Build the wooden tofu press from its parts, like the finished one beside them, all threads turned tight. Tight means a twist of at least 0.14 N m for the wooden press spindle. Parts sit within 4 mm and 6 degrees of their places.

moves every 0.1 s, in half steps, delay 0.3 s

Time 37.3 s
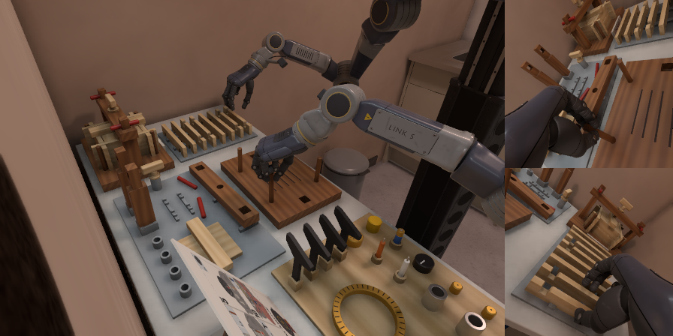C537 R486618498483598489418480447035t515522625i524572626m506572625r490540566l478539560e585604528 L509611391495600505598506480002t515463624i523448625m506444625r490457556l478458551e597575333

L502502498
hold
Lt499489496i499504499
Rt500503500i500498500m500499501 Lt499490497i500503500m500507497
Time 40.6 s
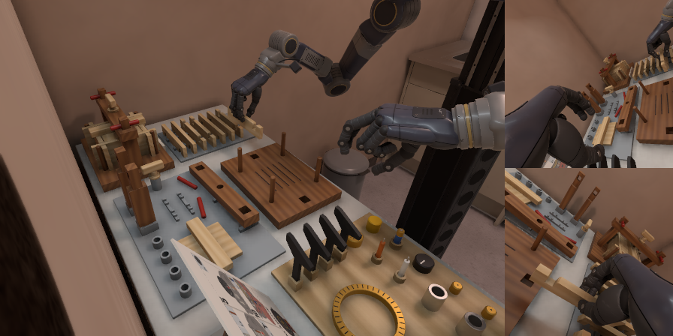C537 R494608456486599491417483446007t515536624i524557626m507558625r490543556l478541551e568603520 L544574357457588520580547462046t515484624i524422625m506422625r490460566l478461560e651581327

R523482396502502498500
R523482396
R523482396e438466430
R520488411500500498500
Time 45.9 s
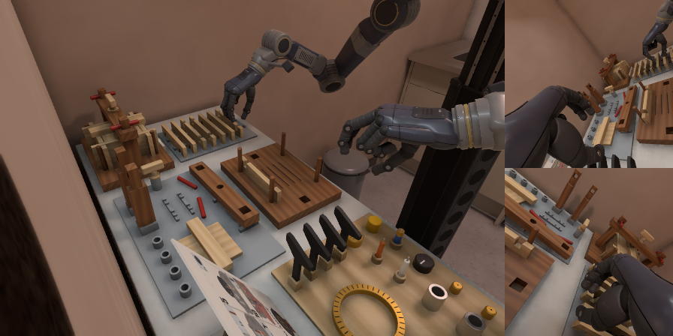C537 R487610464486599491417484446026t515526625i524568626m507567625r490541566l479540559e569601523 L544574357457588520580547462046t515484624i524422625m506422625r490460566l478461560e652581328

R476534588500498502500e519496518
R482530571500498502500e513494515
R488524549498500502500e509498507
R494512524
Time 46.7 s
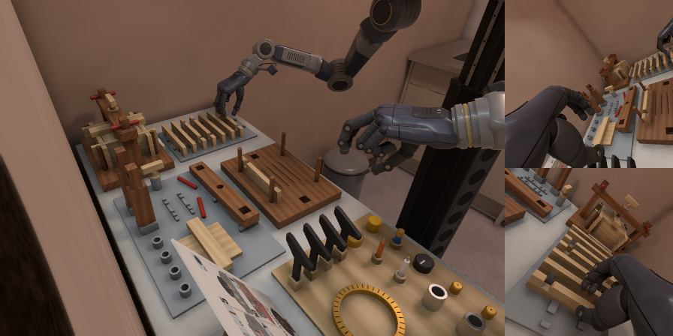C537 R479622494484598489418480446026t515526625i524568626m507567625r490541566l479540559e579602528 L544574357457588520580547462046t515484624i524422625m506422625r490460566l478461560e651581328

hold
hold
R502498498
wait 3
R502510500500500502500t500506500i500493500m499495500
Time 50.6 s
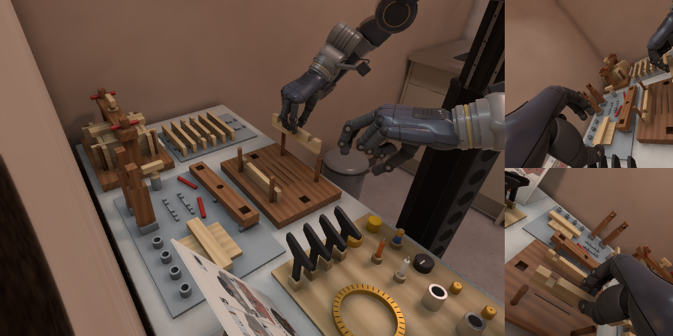C537 R527600426488599494417487446007t514536625i524557626m506558625r490543556l478542551e555602505 L544574356457588520580547462046t515484624i524422625m506422625r490460566l478461560e651581327

hold
hold
R502500502498504500500
R502500502496508502500
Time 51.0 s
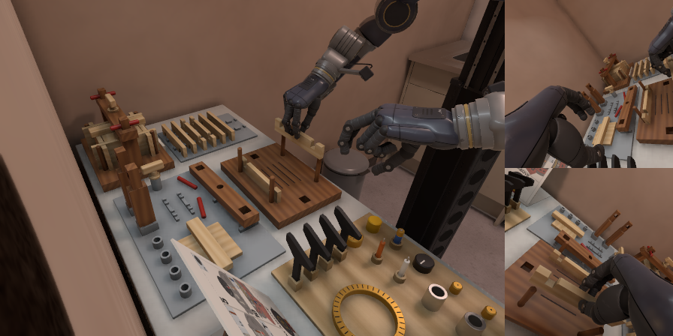C537 R528601425489599494417487446007t514536625i524557626m506558625r490543556l478542551e555602504 L544574357457588520580547462046t515484624i524422625m506422625r490460566l478461560e651581327

R504504502496506502500
R502508502
R500516502
R502522502
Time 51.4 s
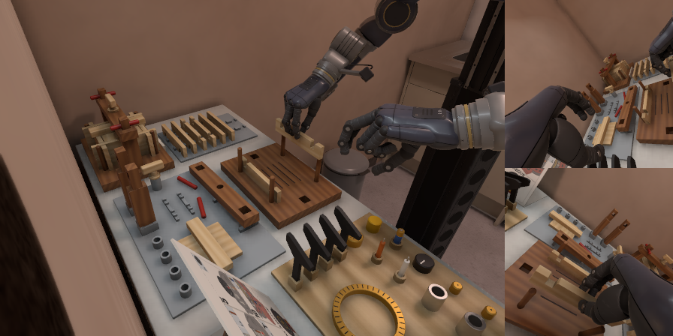C537 R528602424488599492415486449007t514536625i524557626m506558625r490543556l478542551e556603504 L544574356457588520580547462046t515484624i524422625m506422625r490460566l478461560e651581327

R502532502
R502542502
R502546504
R502546504e543514518
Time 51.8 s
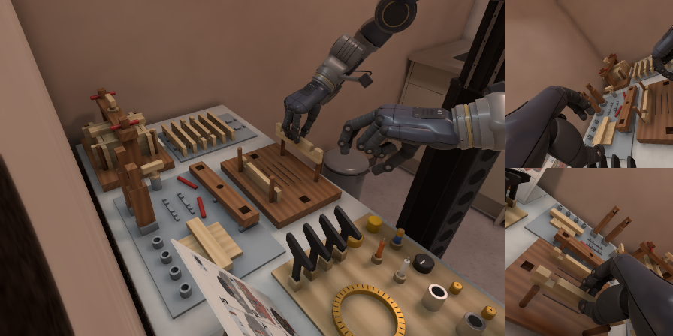C537 R528606424488599492415485449007t514536625i524557626m506558625r490543556l478542551e560605505 L544574356457588520580547462046t515484624i524422625m506422625r490460566l478461560e651581327

R502548502e537508517
R502544500
R502532502
R502518502
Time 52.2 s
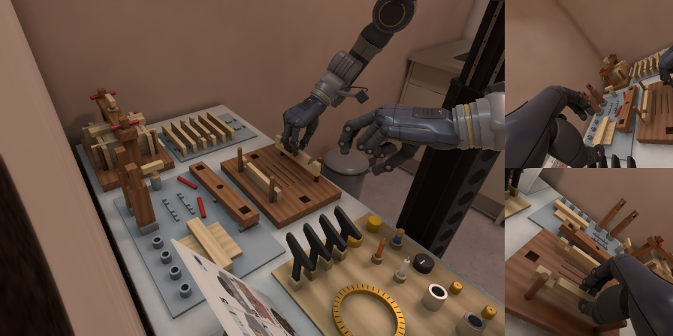C537 R528616425488599492415486449007t514536625i524557626m506558625r490543556l478542551e570609508 L544574357457588520580547462046t515484624i524422625m506422625r490460566l478461560e651581327

R502508502
hold
hold
R502500502t503516494i498490496m500493497
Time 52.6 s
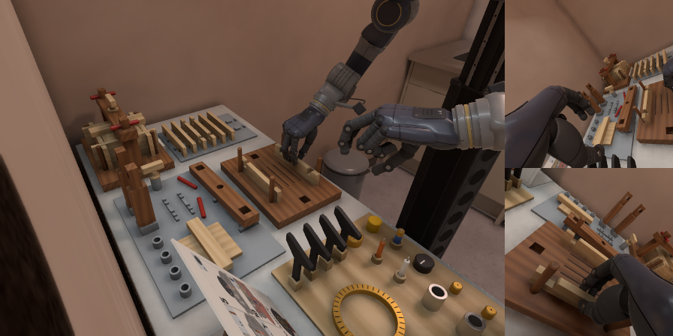C537 R528622425488599492415485449007t514536625i524557626m506558625r490543556l478542551e576610511 L544574357457588520580547462046t515484624i524422625m506422625r490460566l478461560e651581327

Rt501506498i499497499m500498499
Rt500499500i500501500m500501500
R500496502t500498500i500502500m500502500
R498478504t500497500i500503500m500503500
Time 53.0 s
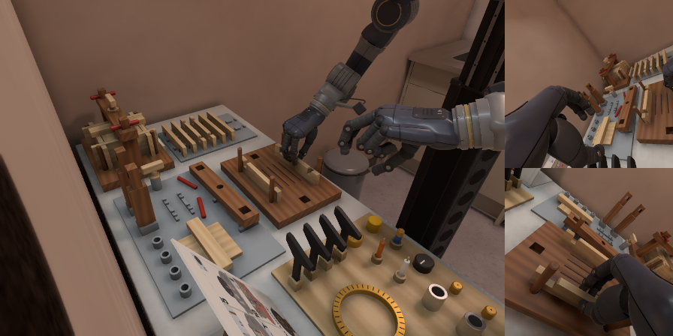C537 R528622425488599492415485449007t514535625i525557626m506558625r490543556l478542551e576610511 L544574356457588520580547462046t515484624i524422625m506422625r490460566l478461560e651581328

R491460507502500498500t500497500i500504500m500504500
R464456517t500493500i499510500m500508500r500500503l501498502
R433462528502498496500t501494500i499508499m500506500r500499504l500499503
R410474538505498494500i499504499r500498507l501498506
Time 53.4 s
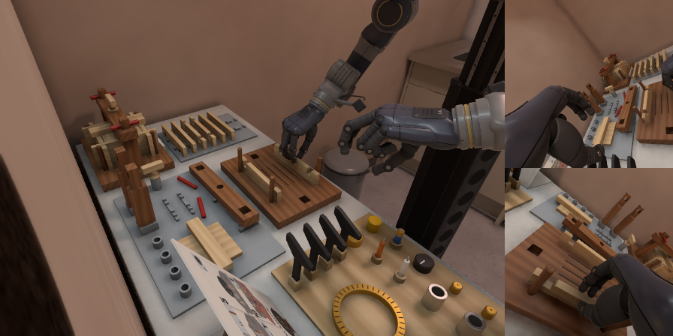C537 R528619425488599492415486449013t514532625i524560626m506561625r490543556l478542551e575610510 L544574357457588520580547462046t515484624i524422625m506422625r490460566l478461560e651581327

R402486544505498494500r500499504l500499504e448462526
R400494546502498496500r500500503l500500502e457462528
R400498546502500496500r500500502l500500502
R400502546503500494500r500500502
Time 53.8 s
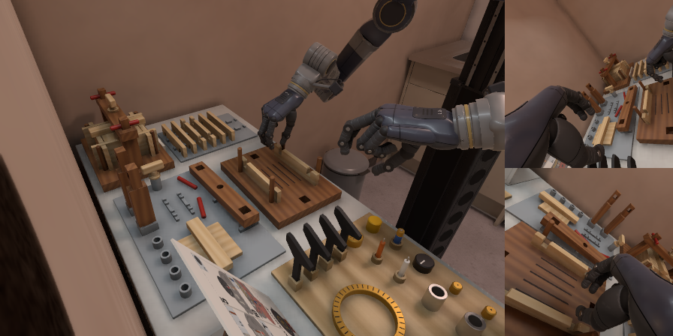C537 R512613431492600495415491448027t515526625i523568625m506568625r490541562l479540556e563605511 L544574356457588520580547462046t515484624i524422625m506422625r490460566l478461560e651581327

R400506544502498496500r500500502
R400508544502498496500l501500501
R400510544504500496500t500501500r500499501
R400512544504500496500r500499501e456456498
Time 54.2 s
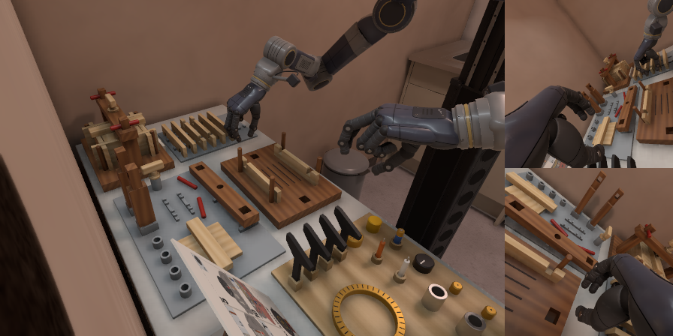C537 R490613441496600498415496447027t515526625i523567625m506568625r490541564l478539558e554597516 L544574357457588520580547462046t515484624i524422625m506422625r490460566l478461560e652581328

R402512544502498496500l500500501
R400512544502498496500
R402516542504500496500
R406518540504500496500
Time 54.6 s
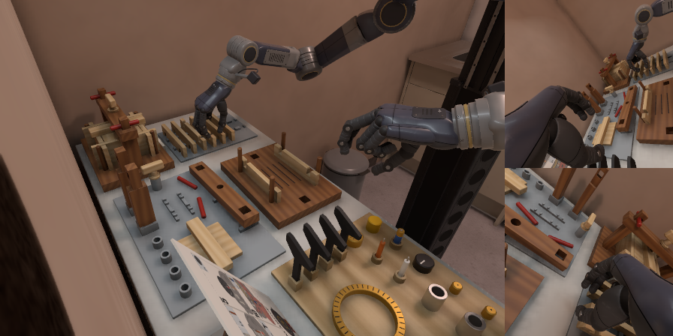C537 R465616452501600501416501446026t515527625i523567625m506568625r490540566l479539559e543585516 L544574357457588520580547462046t515484624i524422625m506422625r490460566l478461560e652581328

R412518539504498498500
R427516532504498498500
R446514523504500496500
R471510514
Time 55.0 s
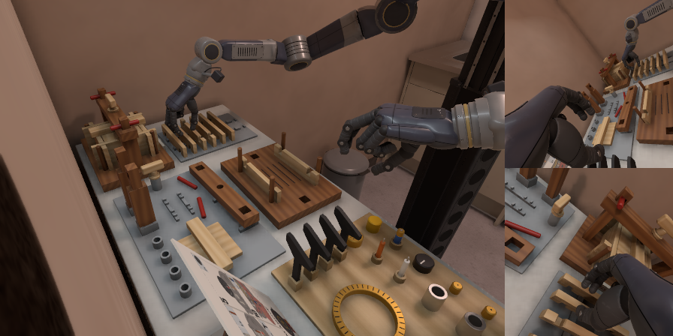C537 R443619461505600503417506445026t515527625i523567625m506568625r490540566l479539560e532574507 L544574357457588520580547462046t515484624i524422625m506422625r490460566l478461560e652581328

hold
hold
hold
hold
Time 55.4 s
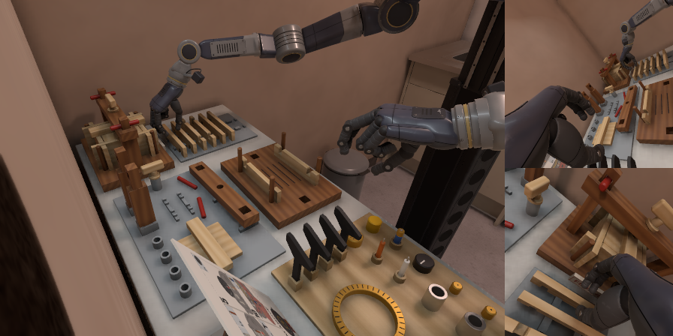C537 R436622464507600505417509445026t515527625i523567625m506568625r490540566l479539560e527567499 L544574357457588520580547462046t515484624i524422625m506422625r490460566l478461560e652581328

R502500502
R502504502t500506500i500496500m500495500
R502512502
R504522502t500506500i500495500m500495500
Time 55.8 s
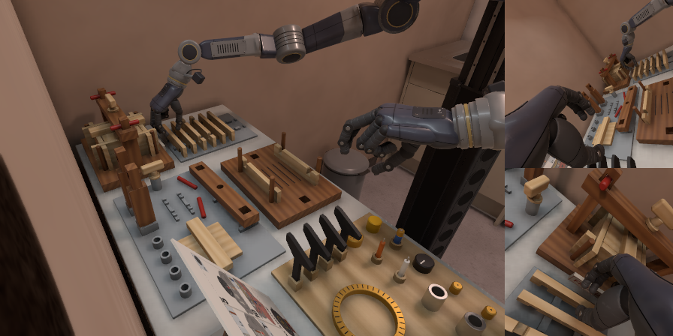C537 R436622464506600505417508445026t515527625i523567625m506568625r490540566l479539560e528567499 L544574357457588520580547462046t515484624i524422625m506422625r490460566l478461560e652581328

R504522502t500505500i500495500m500495500
R504516500t500505500i500495500m500495500
R504508500t500505500i500495500m500495500
R504504500t500501500i500495500m501500500
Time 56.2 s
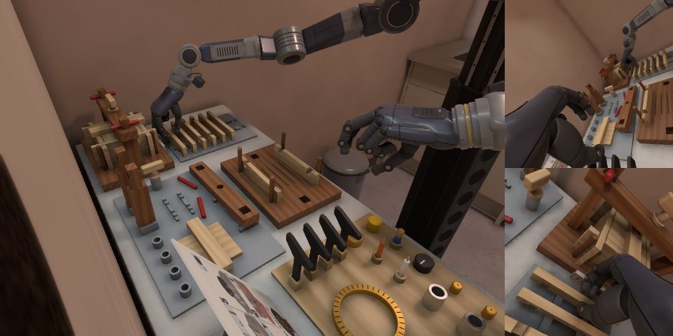C537 R436625465507600505417508445014t515533625i523562625m506562625r490540566l479539560e528568498 L544574357457588520580547462046t515484624i524422625m506422625r490460566l478461560e652581328

Rt500507497i500498499m500497498
R504500500t501516495i499496498m500494497r500500497l500500498
Rt502522491i498492496m499491495l501500497
R504490502m499490496r500500497
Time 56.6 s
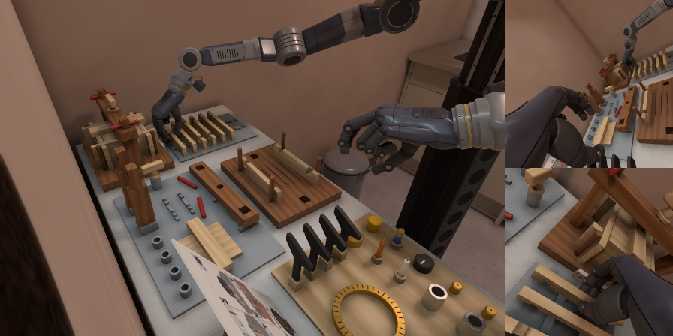C537 R436627465506600505417508445010t515534625i524558626m506559626r490540566l479539560e528569497 L544574357457588520580547462046t515484624i524422625m506422625r490460566l478461560e652581328

R504472502i498490496r500500497l501501497
R506454501500494500500t503519493r500500497
R512448497500484500500r500500497l500500498
R523452492500474500500m500490495r500500497l500500498
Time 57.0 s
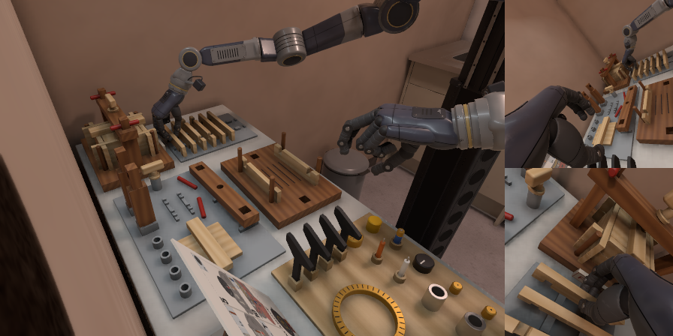C537 R436626465507600505417508445007t515537624i523559625m506559625r490540563l479539557e528569498 L544574357457588520580547462046t515484624i524422625m506422625r490460566l478461560e652581328

R542458482498468500500e506500527
R557464473498464500500r500501498l500501498
R567470470500462500500
R571472466498462500500
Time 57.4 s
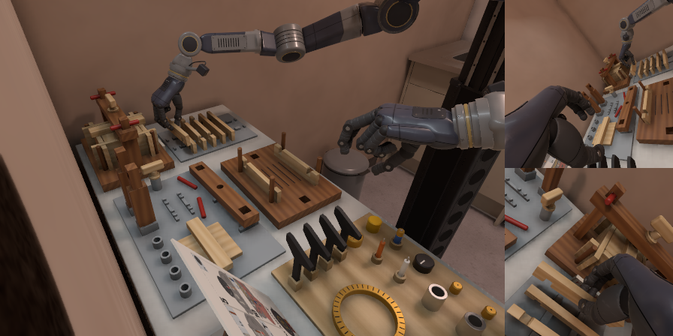C537 R440615462505600506428508432007t515537624i523559625m506558625r490540559l479540553e528567503 L544574357457588520580547462046t515484624i524422625m506422625r490460566l478461560e652581328

R571474466498462500500t502520493r500501499l500501498
R571476466498460498500
R571478466500460498500
R571480466500462500500r499501499
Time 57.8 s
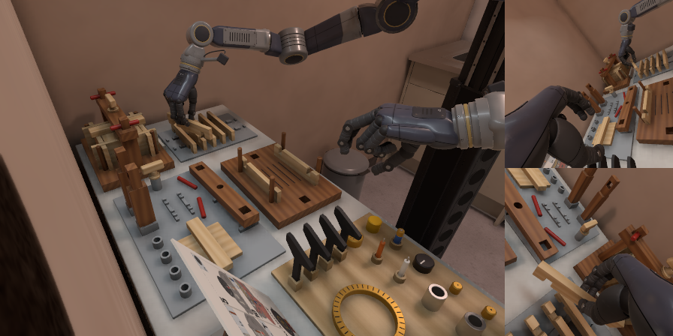C537 R455609455503600507450507414007t515537624i523559625m506558625r490541557l478541552e532572508 L544574357457588520580547462046t515484624i524422625m506422625r490460566l478461560e652581328

R571482466498462500500e506508505
R573482464498462498500e504504502
R573484464498462498500
R571484464498462498500
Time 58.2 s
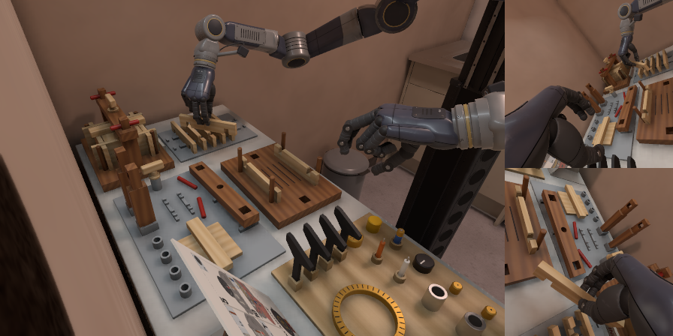C537 R470604447501600507478507403007t515537624i523559625m506558625r490542556l478542551e534575510 L544574357457588520580547462046t515484624i524422625m506422625r490460566l478461560e652581328

R571486466500462500500
R573488466500462500500
R573490464498462500500
R571490466498462498500
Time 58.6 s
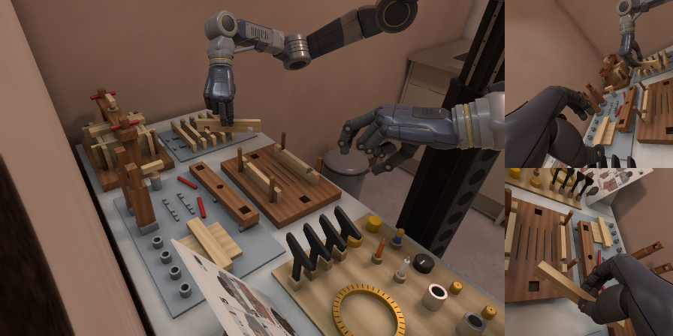C537 R486601439499600506507506400007t515537624i523559625m506558625r490542556l478542550e534577509 L544574357457588520580547462046t515484624i524422625m506422625r490460566l478461560e652581328

R567494470500462498500e495500484
R557502473500462500500e493498483
R542508482498462500500e494498481
R527508490498468500500
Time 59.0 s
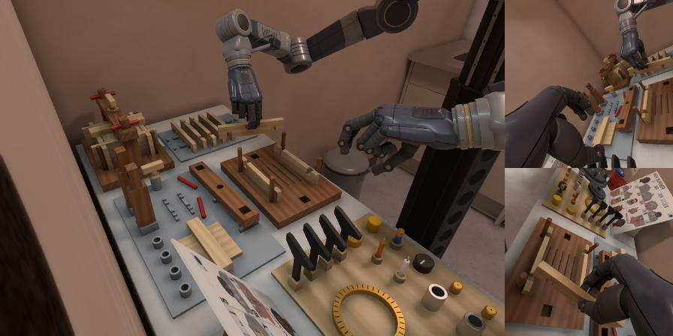C537 R499599432498600505532506405007t515537624i523559625m506558625r490542556l478542550e534578506 L544574357457588520580547462046t515484624i524422625m506422625r490460566l478461560e652581328

R510504497500484500500
hold
hold
hold
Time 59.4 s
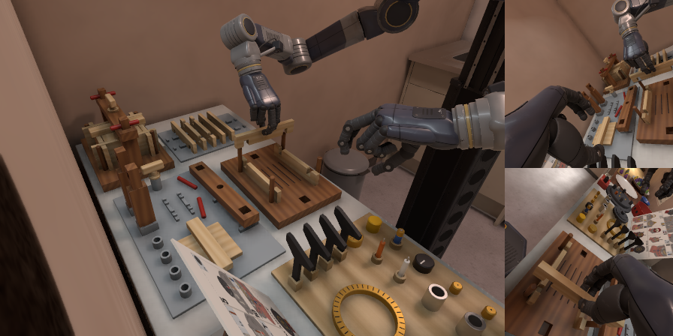C537 R507601428496600504554505416007t515537624i523559625m506558625r490542556l478542550e533578503 L544574356457588520580547462046t515484624i524422625m506422625r490460566l478461560e652581328

hold
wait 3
R502500504496496498500
R501504506492492497500
R502506504494494497500
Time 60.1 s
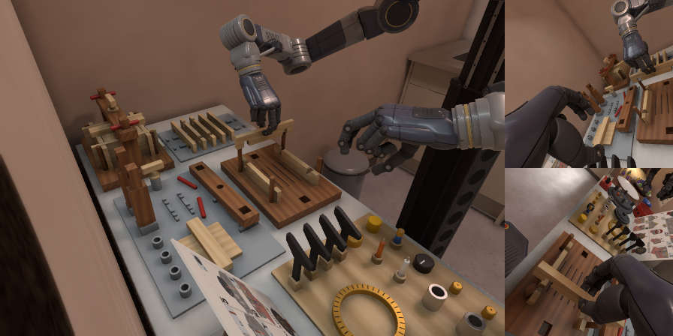C537 R507601428496600504555506416007t515537624i523559625m506558625r490542556l478542550e533578503 L544574357457588520580547462046t515484624i524422625m506422625r490460566l478461560e652581328

R502510502
R502514500
R502522502
R502532502
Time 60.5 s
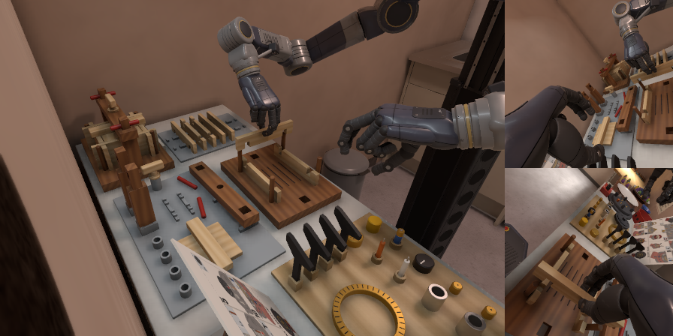C537 R507602429498600500558502418007t515537624i523559625m506558625r490542556l478542550e534579503 L544574357457588520580547462046t515484624i524422625m506422625r490460566l478461560e652581328

R502542504
R502546504t501520493i499490497r500501500
R502546502
R502546502
